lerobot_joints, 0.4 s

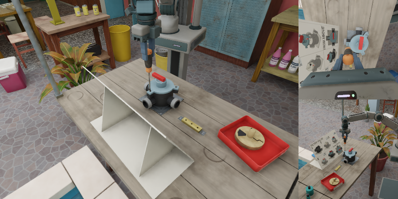R joints -17 50 12 49 -9 81 122, 677 251 267, 0 1 -100, -100 10 0, 30. Torso joints 593. Camera 1201 613 581, -63 -44 -65, -55 83 -3
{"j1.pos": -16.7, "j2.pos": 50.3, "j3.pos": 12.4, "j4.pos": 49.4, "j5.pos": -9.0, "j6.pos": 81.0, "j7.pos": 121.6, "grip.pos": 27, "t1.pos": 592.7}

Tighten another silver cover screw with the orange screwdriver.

{"j1.pos": -17.9, "j2.pos": 50.3, "j3.pos": 10.4, "j4.pos": 47.4, "j5.pos": -7.9, "j6.pos": 83.0, "j7.pos": 140.0, "grip.pos": 18, "t1.pos": 591.3}
